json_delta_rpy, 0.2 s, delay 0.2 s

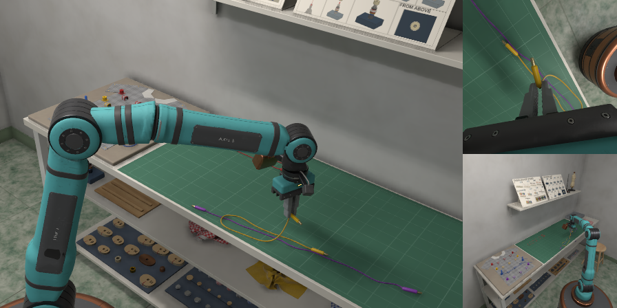R 657 -348 125, 0 0 -100, -99 12 0, 9. Base. Camera -240 -1155 1054, 54 65 -53, 78 -62 4

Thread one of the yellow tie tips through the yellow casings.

{"arm": {"position": {"x": -5.4, "y": 49.8, "z": 18.2}, "rotation": {"roll": 0.2, "pitch": -0.2, "yaw": -16.6}, "grip": 0.00}}
